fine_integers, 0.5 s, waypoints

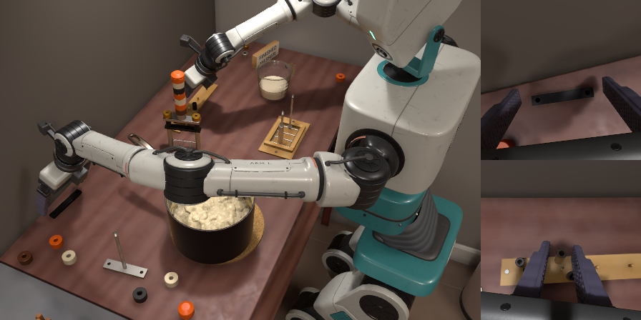R 682 -34 61, 56 -2 -83, -3 -100 0, 32. L 711 427 41, 44 2 -90, 4 -100 0, 118. Base. Camera -90 881 941, 38 -61 -69, -85 -53 0
68206,-3397,6118,29975,-513,9166,3216,71074,42654,4147,-30534,-625,-7077,11837,0,0,0

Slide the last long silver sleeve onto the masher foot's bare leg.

68206,-3397,6118,29978,-514,9166,16,71079,42654,4173,-30534,-626,-7078,11837,0,0,-2
